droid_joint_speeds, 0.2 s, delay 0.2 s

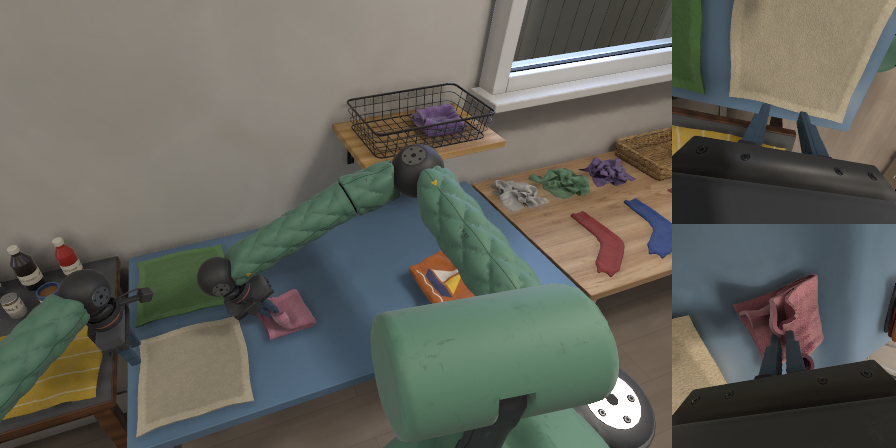R joints 103 6 -112 99 -82 99 -93, 662 99 826, 2 -52 -86, 4 -85 52, 7. L joints 77 76 -74 120 94 -89 -49, 629 419 883, 0 -14 -99, -100 5 0, 39. Torso joints 534. Base. Camera -73 221 1714, 71 -29 -64, -39 -92 -1

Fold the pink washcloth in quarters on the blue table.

[-0.02, -0.03, -0.03, -0.03, -0.01, 0.02, 0.01, 0.96, 0.00, 0.00, 0.00, 0.00, 0.00, 0.00, 0.00, 0.64, 0.000, 0.000, 0.000, 0.00]
